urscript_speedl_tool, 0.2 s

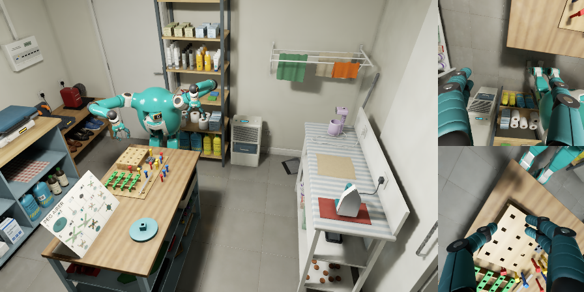R -765 1197 1809, 11 98 19, 89 -18 42, 47, tips 0 -32 145, 12 32 146, -12 32 147. L -198 1071 1901, 0 100 0, -99 0 11, 126, tips 0 75 145, 12 -74 147, -12 -74 147. Base. Camera 2201, -1 58 81, 100 2 0

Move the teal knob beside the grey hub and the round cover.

speedl(in_tool([0.001, -0.053, 0.014, -0.62, 0.32, 0.67]), a=5) # right
rq_move(162) # right
set_thumb([0.000, -0.014, 0.002]) # right
set_index([0.000, 0.005, 0.000]) # right
set_middle([0.000, 0.005, 0.003]) # right
speedl(in_tool([0.000, 0.000, 0.000, 0.00, 0.00, 0.00]), a=5) # left
rq_move(0) # left
set_thumb([0.000, 0.000, 0.000]) # left
set_index([0.000, 0.000, 0.000]) # left
set_middle([0.000, 0.000, 0.000]) # left
set_base([0.000, 0.000, 0.00])
